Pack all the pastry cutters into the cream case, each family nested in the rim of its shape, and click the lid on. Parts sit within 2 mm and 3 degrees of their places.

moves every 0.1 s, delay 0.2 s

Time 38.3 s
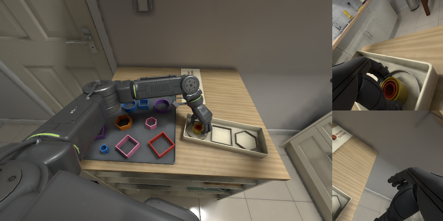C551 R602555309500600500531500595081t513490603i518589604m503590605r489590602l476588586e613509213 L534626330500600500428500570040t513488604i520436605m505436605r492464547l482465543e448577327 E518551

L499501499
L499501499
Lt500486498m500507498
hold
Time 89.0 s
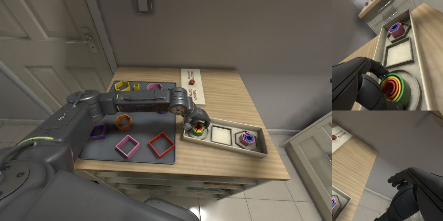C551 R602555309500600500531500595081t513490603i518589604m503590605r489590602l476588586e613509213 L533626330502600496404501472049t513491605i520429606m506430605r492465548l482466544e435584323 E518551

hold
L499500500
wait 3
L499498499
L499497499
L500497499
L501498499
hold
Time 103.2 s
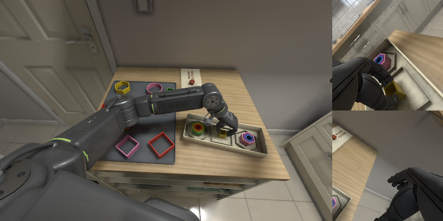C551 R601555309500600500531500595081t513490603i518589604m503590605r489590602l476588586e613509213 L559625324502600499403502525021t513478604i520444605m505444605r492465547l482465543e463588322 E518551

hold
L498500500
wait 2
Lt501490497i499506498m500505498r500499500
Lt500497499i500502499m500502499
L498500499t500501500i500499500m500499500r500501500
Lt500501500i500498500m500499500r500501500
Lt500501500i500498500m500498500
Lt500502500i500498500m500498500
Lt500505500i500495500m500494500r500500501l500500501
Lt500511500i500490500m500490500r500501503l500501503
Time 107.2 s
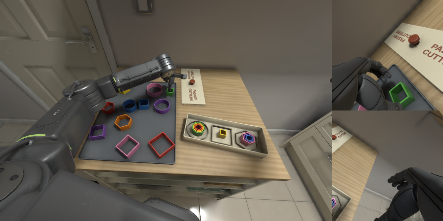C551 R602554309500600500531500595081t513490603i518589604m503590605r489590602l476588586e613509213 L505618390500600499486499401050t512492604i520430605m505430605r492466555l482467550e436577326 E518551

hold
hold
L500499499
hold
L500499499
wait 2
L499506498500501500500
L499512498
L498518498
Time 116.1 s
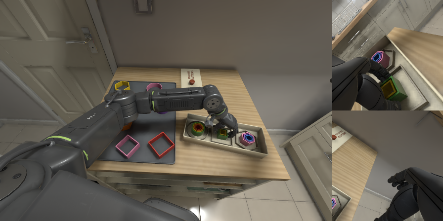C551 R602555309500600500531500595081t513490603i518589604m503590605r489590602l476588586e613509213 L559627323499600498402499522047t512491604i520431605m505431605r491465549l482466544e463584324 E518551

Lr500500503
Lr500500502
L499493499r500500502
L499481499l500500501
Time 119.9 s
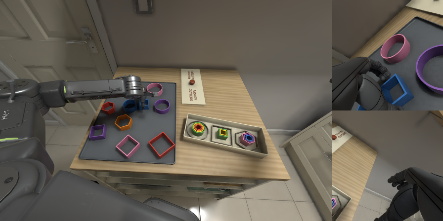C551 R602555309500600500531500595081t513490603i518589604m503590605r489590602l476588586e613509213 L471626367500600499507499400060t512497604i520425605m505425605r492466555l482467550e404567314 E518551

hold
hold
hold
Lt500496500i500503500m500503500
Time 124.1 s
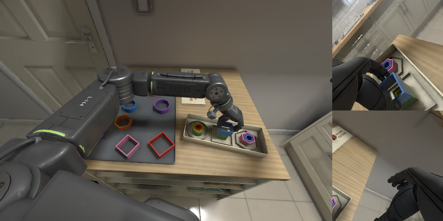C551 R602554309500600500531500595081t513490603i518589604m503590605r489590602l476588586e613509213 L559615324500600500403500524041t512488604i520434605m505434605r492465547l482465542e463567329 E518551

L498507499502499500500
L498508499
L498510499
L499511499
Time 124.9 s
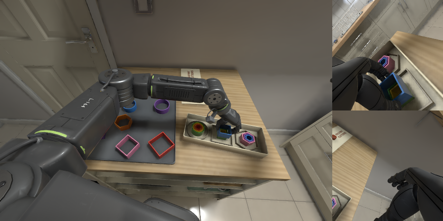C551 R602554309500600500531500595081t513490603i518589604m503590605r489590602l476588586e613509213 L559621324500600502403499523041t512488604i520434605m505434605r492465547l482465542e463570328 E518551

L499511499
L499507500
hold
hold
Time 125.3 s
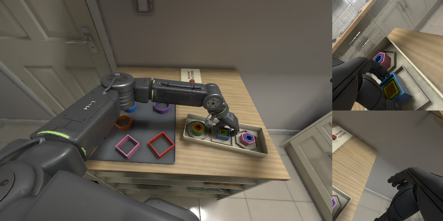C551 R602554309500600500531500595081t513490603i518589604m503590605r489590602l476588586e613509213 L559625324500600502403500523041t512488604i520434605m505434605r492465547l482465542e463572328 E518551

L498500499
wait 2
Lt502490499i500505500m500506499r500499500
Lt501496500i500502500m500502500r500499500
Lt500501500i500499500m500499500r500501500
Lt500501500i500499500m500499500r500501500
Lt500502500i500498500m500498500
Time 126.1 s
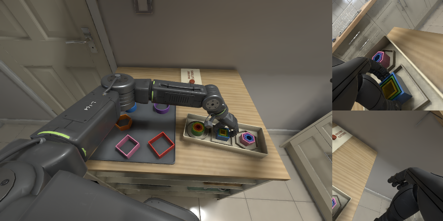C551 R601555309500600500531500595081t513490603i518589604m503590605r489590602l476588586e613509213 L559626324500600502403500523045t512489604i520432605m505432605r492465547l482465542e463572328 E518551

Lt500502500i500498500m500498500
Lt500506500i500495500m500495500r500500501l500500501
Lt500505500r500502502l501502502
Lr500501505l500501503
Lr500501504l500502505
L499498499l500501504
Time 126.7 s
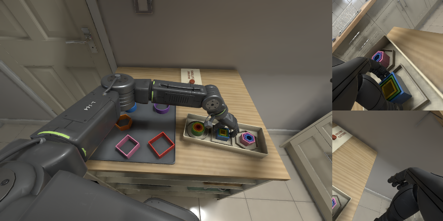C551 R602554309500600500531500595081t513490603i518589604m503590605r489590602l476588586e613509213 L559626324500600502403499523055t512494604i520427605m505427605r492466549l482466544e463572328 E518551

L499489500r500500502l500500503
L496479500r500499503l501500501
L482473500500499500500l501500501
L464472500500497500500r500500502
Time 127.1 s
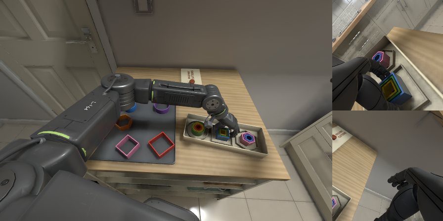C551 R602554309500600500531500595081t513490603i518589604m503590605r489590602l476588586e613509213 L559625324500600502403499523056t512495604i520427605m505427605r492466553l482467549e463571328 E518551

L446478500500495500500l500500501
L434484500500494500500
L428489500499494500500
L426492500499494501500
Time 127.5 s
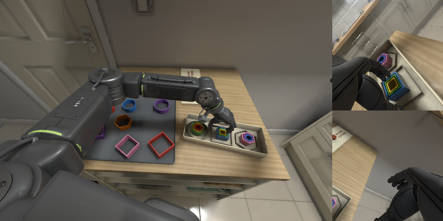C550 R603551306499600500532500595081t513490603i518589604m503590605r489590602l476588586e613505210 L549613322500600503402500521056t512495604i520427605m505427605r492466555l482467550e449563329 E518551

L425495500499493501500
L425496500499493501500
L424497500499493501500
L424497500499494501500
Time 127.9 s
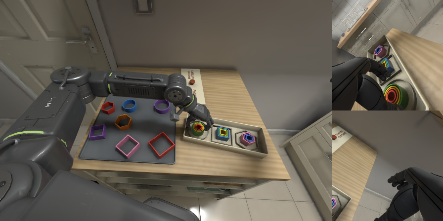C551 R602554309499600500531500595081t513490603i518589604m503590605r489590602l476588586e613509213 L524614324500600502401500512056t512495604i520427605m505427605r492466555l482467550e424566325 E518551

L424498499499494500500
L425499500499494500500
L425500500499493500500
L425500500499493501500
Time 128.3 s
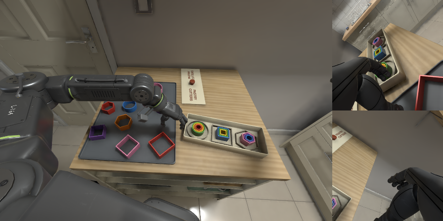C551 R602554309500600500531500595081t513490603i518589604m503590605r489590602l476588586e613509213 L499613325500600502400500505056t512495604i520427605m505427605r492466555l482467550e401563312 E518551

L425500500499493501500
L425501500499493501500
L426502500499493500500
L425503500499493500500
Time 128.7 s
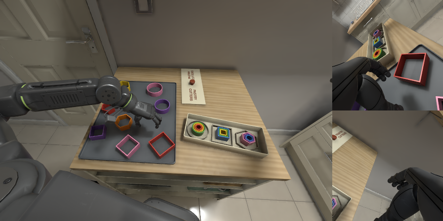C551 R602554309500600500531500595081t513490603i518589604m503590605r489590602l476588586e613509213 L475613325500600501400500497056t512495604i520427605m505427605r492466555l482467550e384558292 E518551

L425504500500493500500
L426505500500493501500
L429506500500494501500
L435507500500494501500
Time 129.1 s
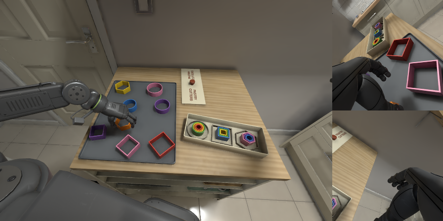C551 R602554309500600500531500595081t513490603i518589604m503590605r489590602l476588586e613509213 L451614325501600500401501489056t512495604i520427605m505427605r492466555l482467550e376551273 E518551

L447509500
L461510500499496500500
L477508500
hold
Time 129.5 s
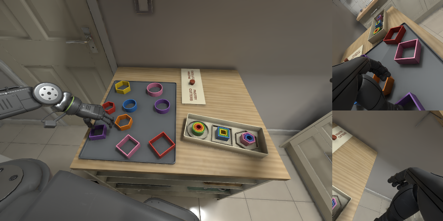C551 R602554309500600500531500595081t513490603i518589604m503590605r489590602l476588586e613509214 L430617326501600500401501483056t512495604i520427605m505427605r492466555l482467550e375547263 E518551

L496501499
hold
hold
hold
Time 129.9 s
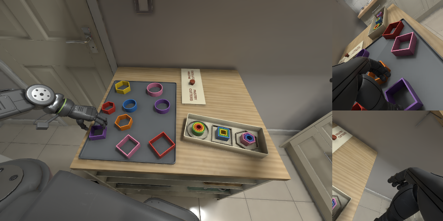C551 R602554309500600500531500595081t513490603i518589604m503590605r489590602l476588586e613509214 L427619326501600500402501482056t512495604i520427605m505427605r492466555l482467550e375547262 E518551

L499503500t500505500i500495500m500495500
L498506501501501500500t500507500i500493500m500493500
L497510502i500494500m500494500
L497512501
L497514500500501501500
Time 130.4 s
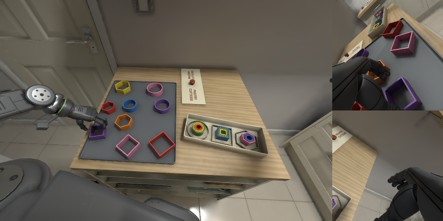C551 R602554309500600500531500595081t513490603i518589604m503590605r489590602l476588586e613509214 L426620326500600500402500482066t512500604i520421605m505421605r492466555l482467550e375548263 E518551

L498515499
L499513499
L500511499
hold
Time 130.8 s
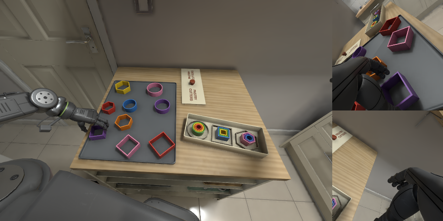C551 R602554309500600500531500595081t513490603i518589604m503590605r489590602l476588586e613509213 L426624326500600500401500483070t512502604i520420605m505420605r492466555l482467550e375549265 E518551

hold
hold
hold
Lt500497500i500503500m500503500
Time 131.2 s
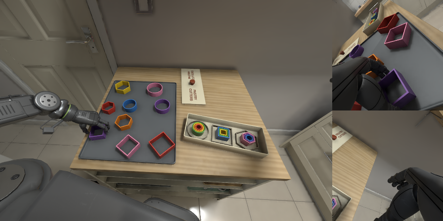C551 R602554309500600500531500595081t513490603i518589604m503590605r489590602l476588586e613509213 L426627326500600500401500483070t512502604i520420605m505420605r492466555l482467550e375549266 E518551

Lt500495500i500506500m500505500
Lt500495500
Lt500495500i500505500m500505500
Lt500495500i500506500m500505500
Lt500495500m500505500
Lt500495500i500505500m500505500
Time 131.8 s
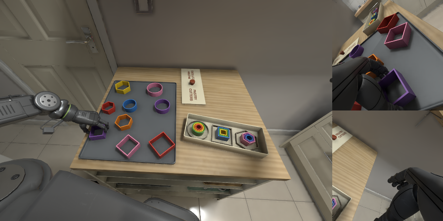C551 R602554309500600500531500595081t513490603i518589604m503590605r489590602l476588586e613509213 L426627326500600500401500483057t512496604i520427605m505426605r492466555l482467550e375549266 E518551

Lt500499500i500501500m500501500
Lt501494500i500503500m500502499r500500499
Lt501488500i500505500m500505499r500500497l500500498
L500498500t501485499i499507500m500507499
L500489500l501500498
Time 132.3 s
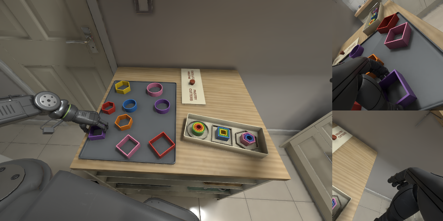C551 R602554309500600500531500595081t513490603i518589604m503590605r489590602l476588586e613509213 L426627326500600500401500483052t513494604i520429605m505429605r492466554l482467549e375549266 E518551

L502479499t501485499i499508500r499500498l501500498
L511470499500501500500r499500498
L524466498500502499500r500500498l500500498
L541471498500504499500
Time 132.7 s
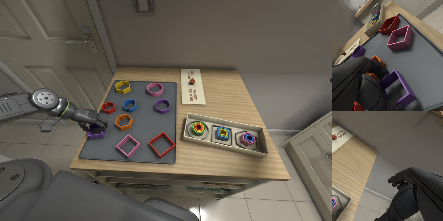C551 R602554309500600500531500595081t513490603i518589604m503590605r489590602l476588586e613509213 L426622327500600500401500483051t513493604i520429606m506429605r492466551l483467547e375548264 E518551

L555478498500505500500r500500498l500500498
L565486498500506500500
L568490497500506500500
L569493497500506499500r500499498l500499499
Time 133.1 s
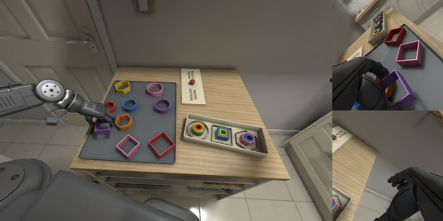C551 R602554309500600500531500595081t513490603i518589604m503590605r489590602l476588586e613509214 L442614327499600500401499488051t513493604i520429606m506429605r492466549l482467545e376549270 E518551

L569494497500506499500
L570495497500506499500
L570495497501506499500
L570496497501506499500
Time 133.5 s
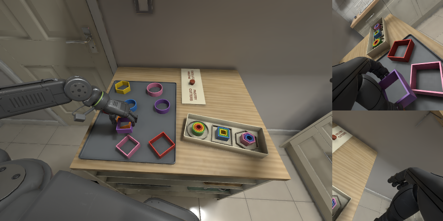C551 R602554309500600500531500595081t513490603i518589604m503590605r489590602l476588586e613509213 L464612326499600499400499495051t513493604i520429606m506429605r492466548l482466544e381556286 E518551

L570497497501506499500r500499499l500499499
L570498497500506499500
L570498498500506499500
L569499498500506499500
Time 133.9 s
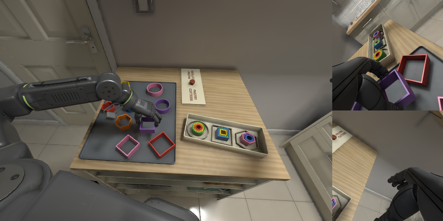C551 R602554309500600500531500595081t513490603i518589604m503590605r489590602l476588586e613509213 L487611325500600500400500502051t513493604i520429606m506429605r492465547l482465543e394564305 E518551

L569499498501506500500
L569500497501506500500
L569500497501506500500
L569501497500506499500
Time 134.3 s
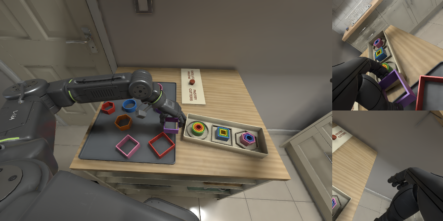C551 R602554309500600500531500595081t513490603i518589604m503590605r489590602l476588586e613509213 L510611325499600500400499509051t513493604i520429606m506429605r492465547l482465543e414571320 E518551

L569502498500506499500
L569503498500506499500
L568504498501506499500
L565505498501506499500
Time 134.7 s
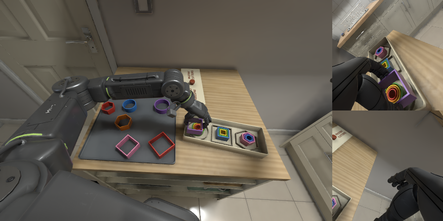C551 R602554309500600500531500595081t513490603i518589604m503590605r489590602l476588586e613509213 L533611325500600499401500516051t513493604i520429606m506429605r492465547l482465543e437574327 E518551

L559506498501506499500
L548508498
L535509499501503500500
L520507500
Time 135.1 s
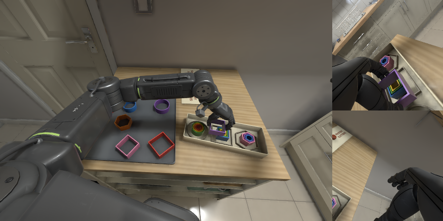C551 R602555309500600500531500595081t513490603i518589604m503590605r489590602l476588586e613509213 L555613324500600500403500523051t513493604i520429606m506429605r492465547l482465543e457575328 E518551

L508504500
hold
L499501500500500499500
hold
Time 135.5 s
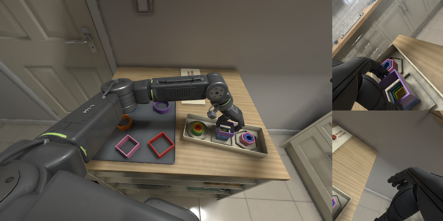C551 R601554309500600500531500595081t513490603i518589604m503590605r489590602l476588586e613509213 L559615324499600500403499524051t513493604i520429606m506429605r492465547l482465543e463576327 E518551

hold
hold
L499501500499500500500
L499504500498499501500
L499506499
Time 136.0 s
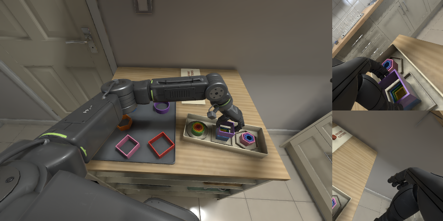C551 R602554309500600500531500595081t513490603i518589604m503590605r489590602l476588586e613509213 L559615324500600500403500524051t513493604i520429606m506429605r492465547l482465543e463576327 E518551

L499508499499499501500
L499510499
L499512499
L499514499
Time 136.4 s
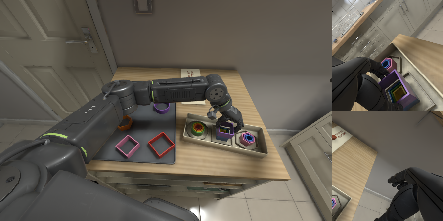C551 R602554309500600500531500595081t513490603i518589604m503590605r489590602l476588586e613509213 L559617324499600498403499523051t513493604i520429606m506429605r492465547l482465543e463577326 E518551

L498515499
L498514499500501500500
L498513500
L499510499
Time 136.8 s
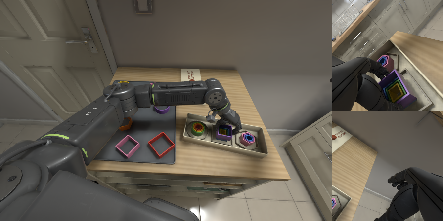C551 R602554309500600500531500595081t513490603i518589604m503590605r489590602l476588586e613509213 L559622324499600498403499523051t513493604i520429606m506429605r492465547l482465543e463580325 E518551

L499507500
L499504499
hold
hold
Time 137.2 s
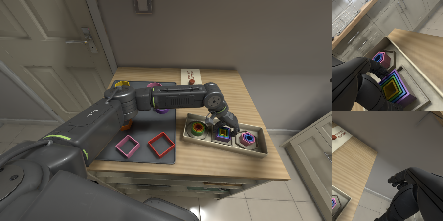C551 R602554309500600500531500595081t513490603i518589604m503590605r489590602l476588586e613509213 L559626324499600498403499524051t513493604i520429606m506429605r492465547l482465543e464581325 E518551

Lt500489499i500506499m500505499r500499500
Lt500496500i500502500m500502500r500499500
Lt500501500i500499500m500499500r500501500
Lt500501500i500498500m500498500r500501500
Lt500501500i500498500m500498500
Lt500502500i500498500m500498500
Lt500505500i500495500m500494500r500500501l500500501
Li500495500r500501503
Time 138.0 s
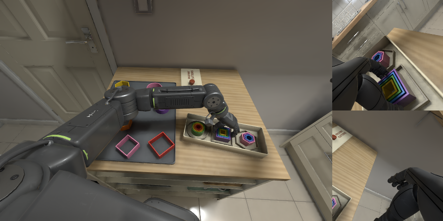C551 R602554309500600500531500595081t513490603i518589604m503590605r489590602l476588586e613509213 L559626324499600498403499524056t512496604i520427605m506427605r492465547l482465543e464582325 E518551

Lr500501506l501502504
Ll501503504
L499497500l500501504
L499489500r500500502l500500503
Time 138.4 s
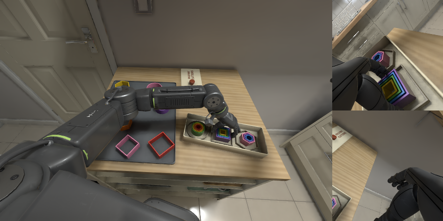C551 R602554309500600500531500595081t513490603i518589604m503590605r489590602l476588586e613509213 L559626324499600498403499524066t512500604i520422605m506421605r492466552l482467546e463582325 E518551

L497479500500499500500
L485473505500496500500r500500502
L470472511500491500500l500500501
L453478517500487500500
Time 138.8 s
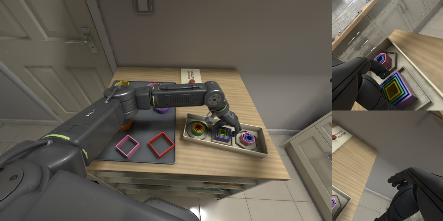C551 R602555309500600500531500595081t513490603i518589604m503590605r489590602l476588586e613509213 L558621324499600498403499523066t512500604i520422605m506421605r492466554l482467549e462579326 E518551

L442484521500484499500
L437489523500482500500
L435492524500481500500
L434494524500481500500
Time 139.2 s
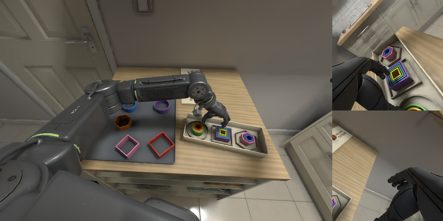C551 R601554309500600500531500595081t513490603i518589604m503590605r489590602l476588586e613509213 L541615331500600498400500506066t512500604i520422605m506421605r492466555l482467550e445577327 E518551

L434496524500481500500
L433497524500481501500
L434498524501481501500
L434499524501481501500
